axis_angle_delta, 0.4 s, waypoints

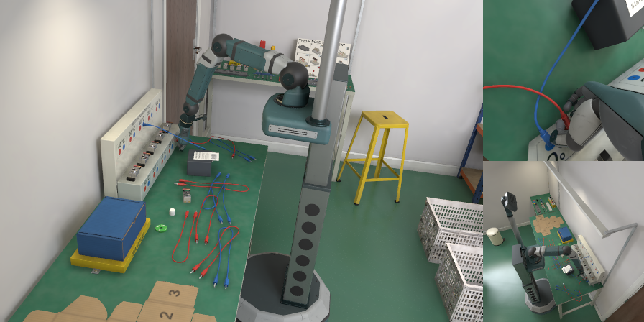R 593 -219 831, 41 -64 -65, -6 69 -72, 12, tips 18 28 107, 18 67 107, 6 43 71. Base. Camera -47 1718 1824, 15 -87 -47, -98 -21 8

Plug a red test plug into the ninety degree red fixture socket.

position: -0.3 -0.2 0.0; rotation: 0.77 -0.23 -0.59 0.1; gripper: 1.3; thumb: -0.1 -0.1 0.0; index: -0.1 0.0 0.0; middle: 0.0 0.0 0.4
base: 0.0 0.0 0.0
